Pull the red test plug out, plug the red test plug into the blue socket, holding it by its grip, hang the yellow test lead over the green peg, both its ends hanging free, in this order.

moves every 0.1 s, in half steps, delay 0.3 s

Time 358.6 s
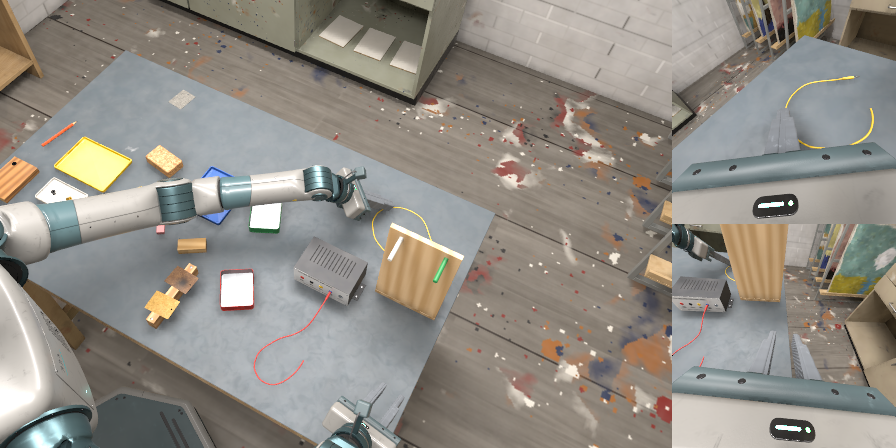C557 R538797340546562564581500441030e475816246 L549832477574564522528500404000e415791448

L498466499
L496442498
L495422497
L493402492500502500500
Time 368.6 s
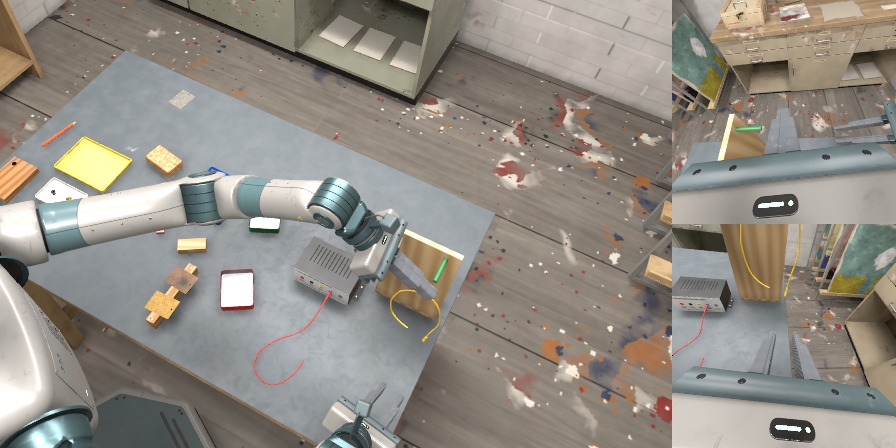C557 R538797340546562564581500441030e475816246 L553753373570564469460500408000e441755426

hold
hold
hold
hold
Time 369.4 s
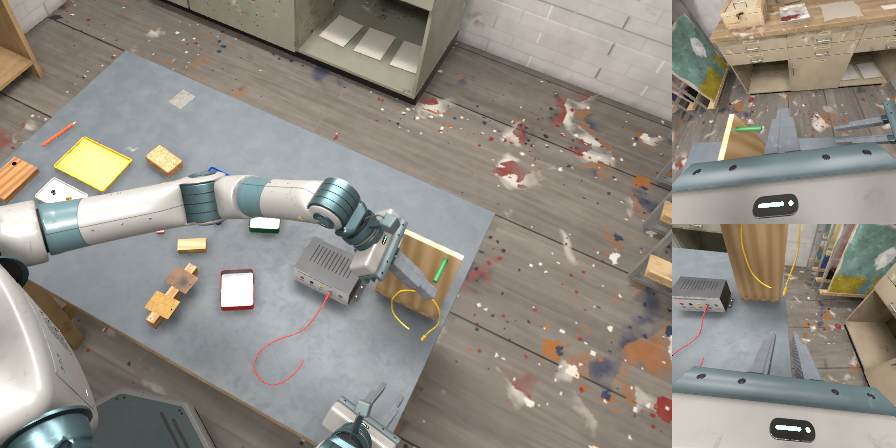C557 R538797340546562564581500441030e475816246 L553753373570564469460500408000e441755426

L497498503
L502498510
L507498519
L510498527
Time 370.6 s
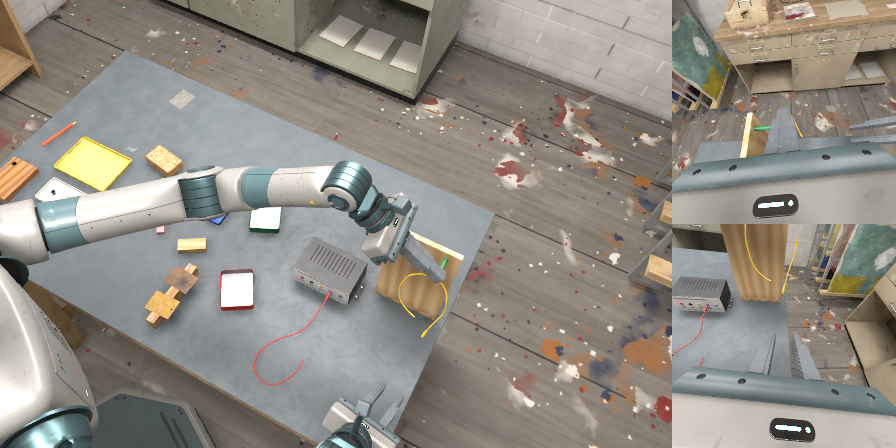C557 R538797340546562564581500441030e475816246 L559754383570564469460499408000e441753428

L508516521
L502516514
L499514506
L498510504
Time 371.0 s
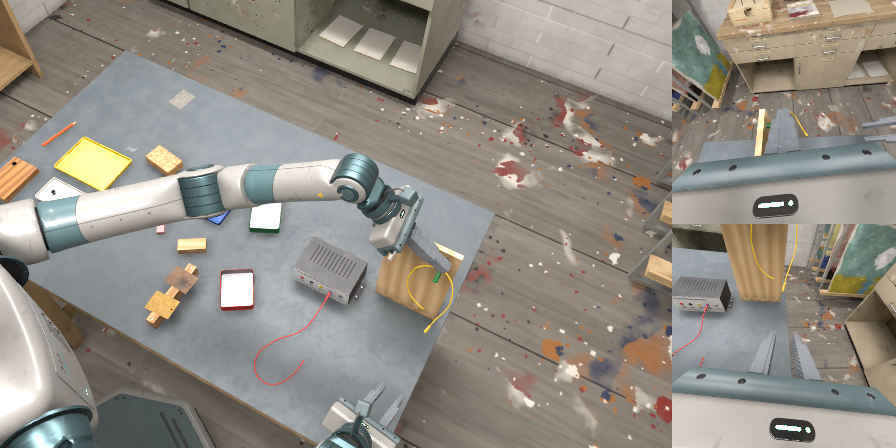C557 R538797340546562564581500441030e475816246 L563758390570564469460499408000e441752428

hold
hold
hold
hold
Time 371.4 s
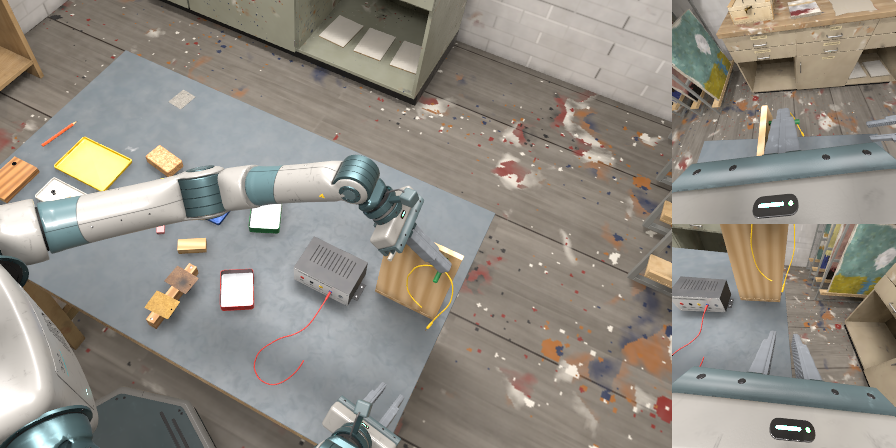C557 R538797340546562564581500441030e475816246 L563760391570564469460500408000e441754428

hold
hold
hold
hold
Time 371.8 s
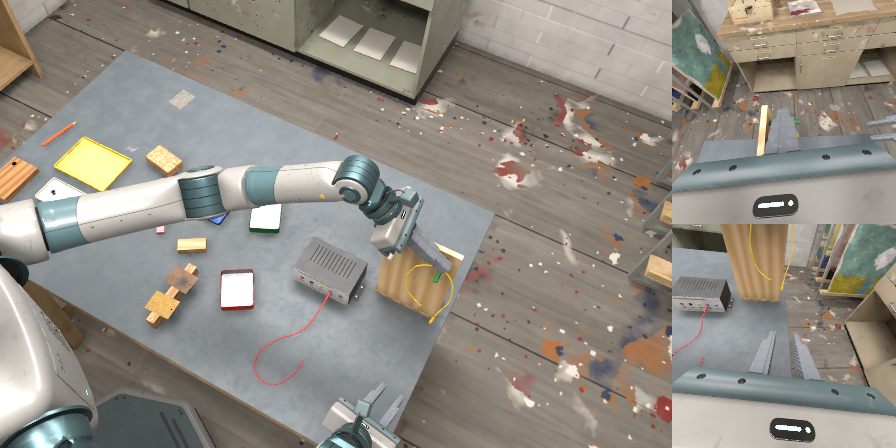C557 R538797340546562564581500441030e475816246 L564760391570564469460500408000e441754428

hold
hold
hold
hold
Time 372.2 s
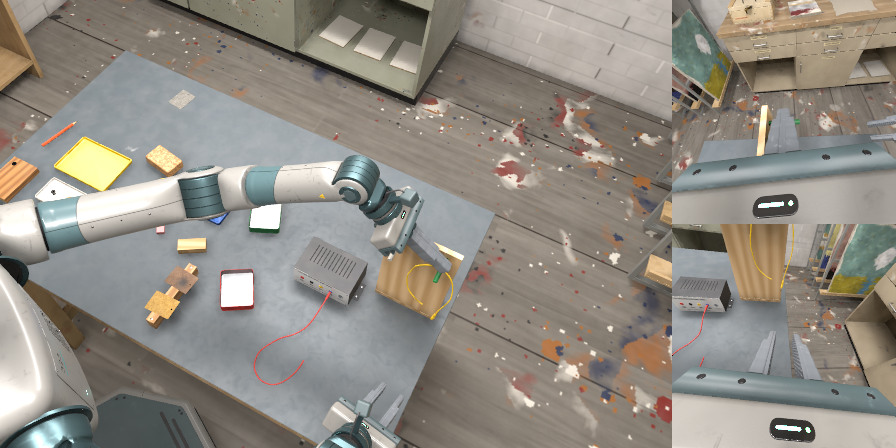C557 R538797340546562564581500441030e475816246 L564760391570564469460500408000e441754428

hold
hold
hold
hold
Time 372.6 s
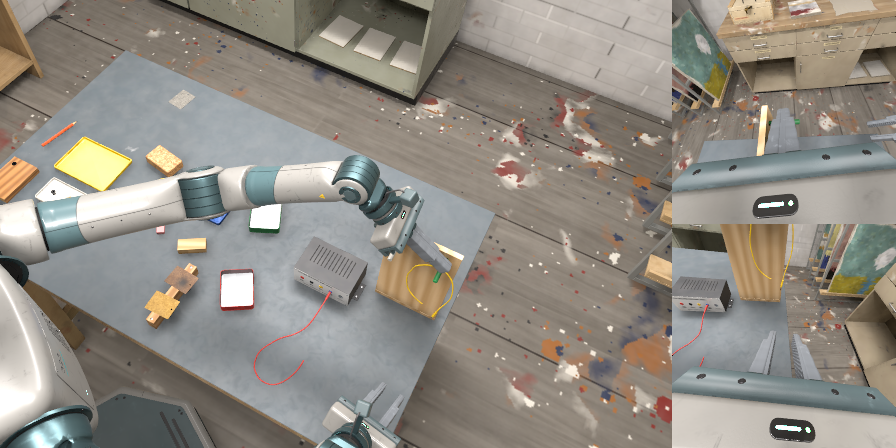C557 R538797340546562564581500441030e475816246 L564760391570564469460500408000e441754428

hold
hold
hold
hold
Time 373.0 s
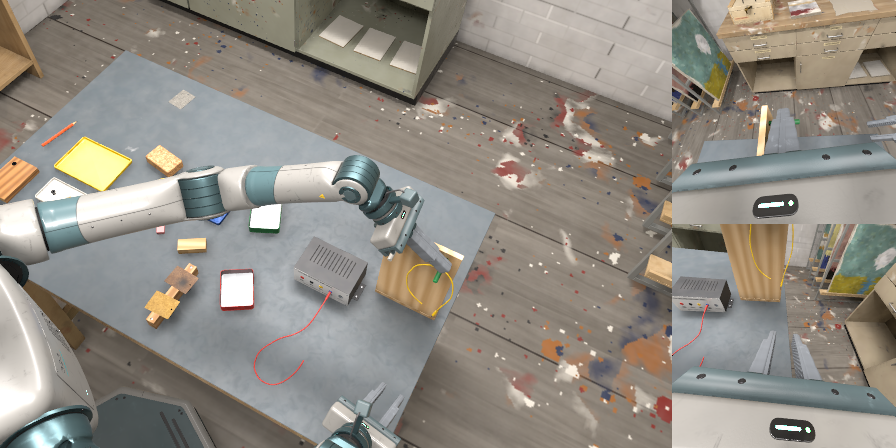C557 R538797340546562564581500441030e475816246 L564760391570564469460500408000e441754428

hold
hold
hold
hold
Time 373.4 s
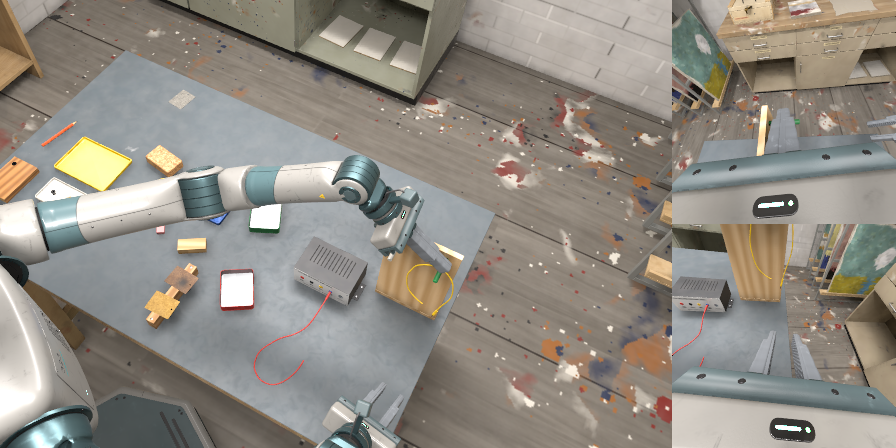C557 R538797340546562564581500441030e475816246 L564760391570564469460500408000e441754428

hold
hold
hold
hold
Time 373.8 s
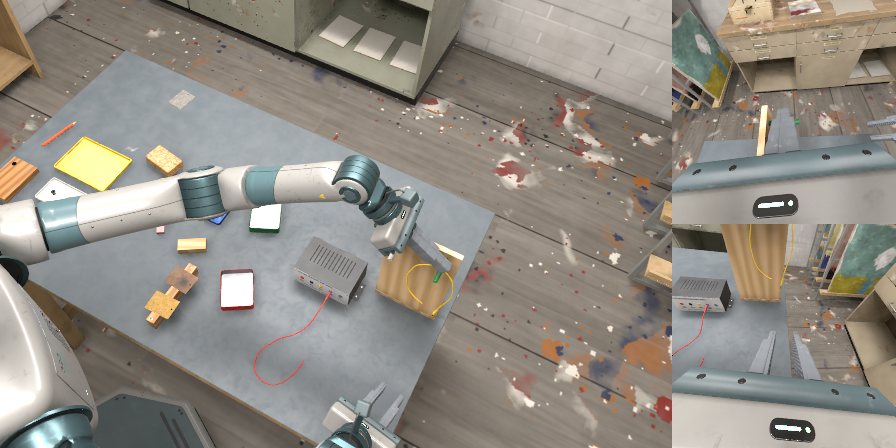C557 R538797340546562564581500441030e475816246 L564760391570564469460500408000e441754428

hold
hold
L496498500500500500514
hold
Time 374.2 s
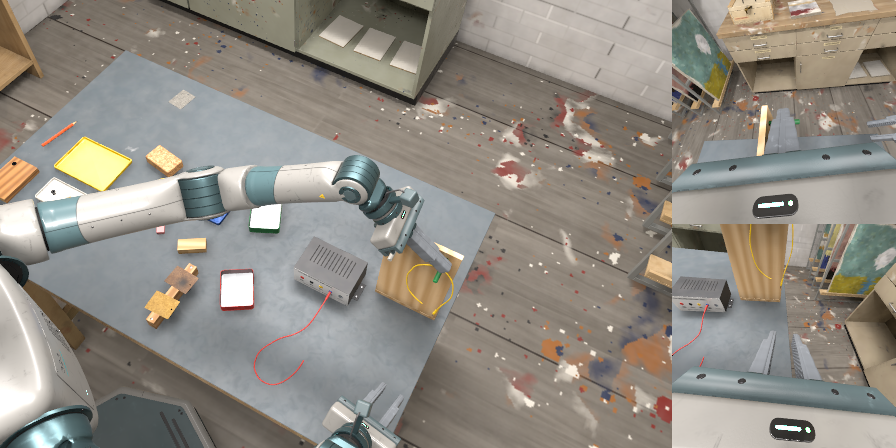C557 R538797340546562564581500441030e475816246 L564760391570564469460500408000e441754428

hold
hold
L495492502
L489476504
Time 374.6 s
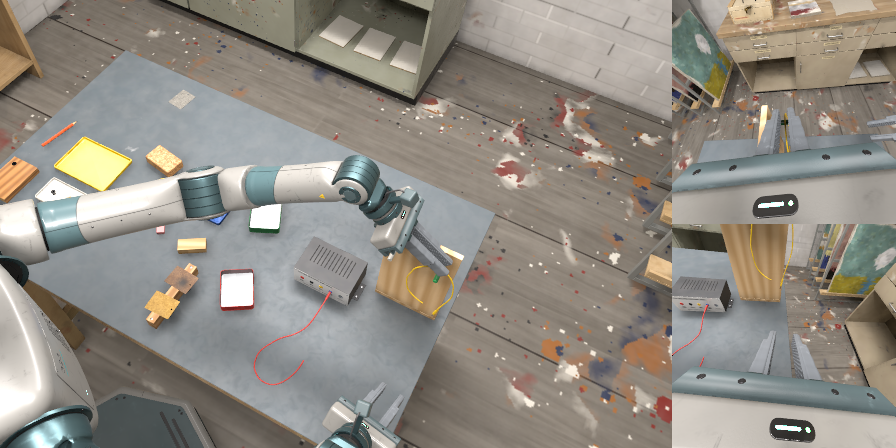C557 R538797340546562564581500441030e475816246 L564761391570564469460500408014e441754428

L477458503e500486504
L459442492e497486512
L441438475e495492515
L424442454e492502518
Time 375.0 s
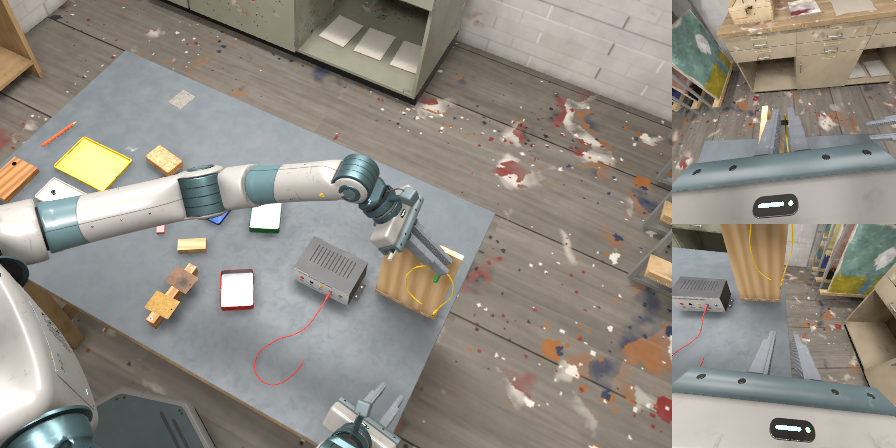C557 R538797340546562564581500441030e475816246 L563760391570564469460500408014e441753429

L415450437e494506513
L412458429e494512508
L418464434
L434472448
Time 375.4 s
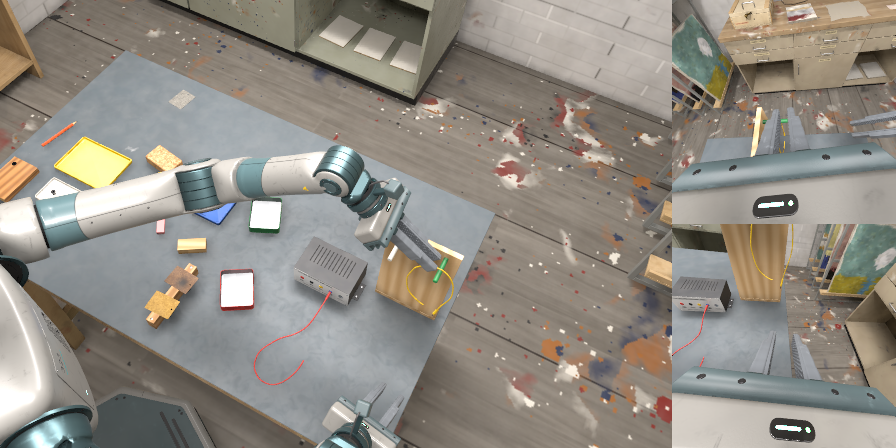C557 R538797340546562564581500441030e475816246 L554749387571564470461500408014e439752432

L453480463
hold
L486494492
hold
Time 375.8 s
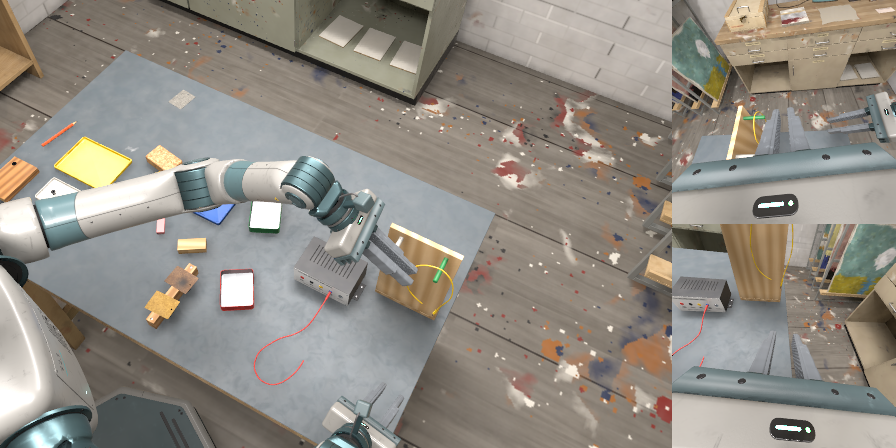C557 R538797340546562564581500441030e475816246 L541744376571564470461500408014e438754433

L496498498500500500500
L496498500
hold
hold
hold
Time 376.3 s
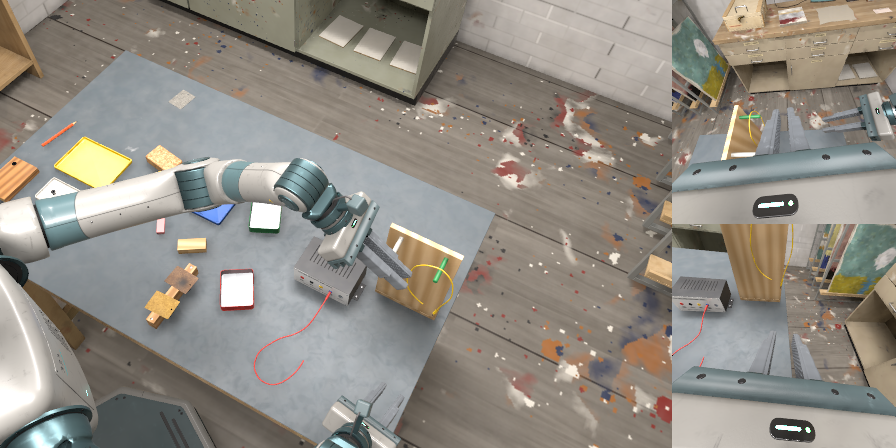C557 R538797340546562564581500441030e475816246 L539743374570564470461500408014e438753433

hold
hold
hold
hold
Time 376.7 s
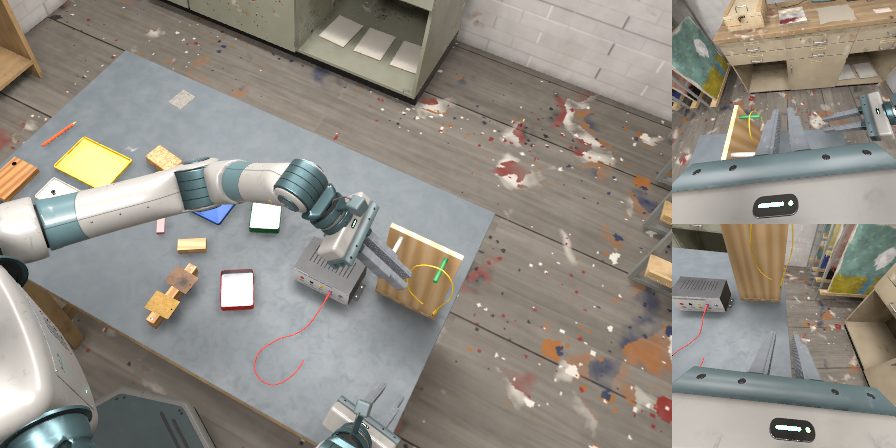C557 R538797340546562564581500441030e475816246 L539743374570564470461500408014e438753433

hold
hold
hold
hold
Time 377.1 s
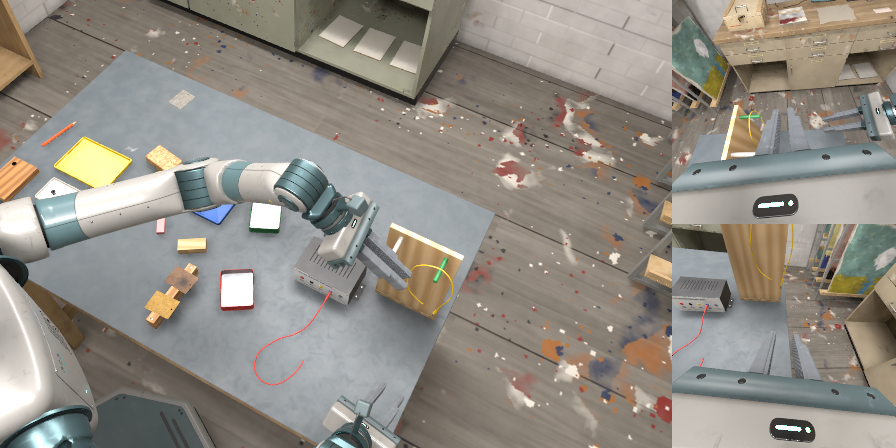C557 R538797340546562564581500441030e475816246 L539743374570564470461500408014e438753433

done
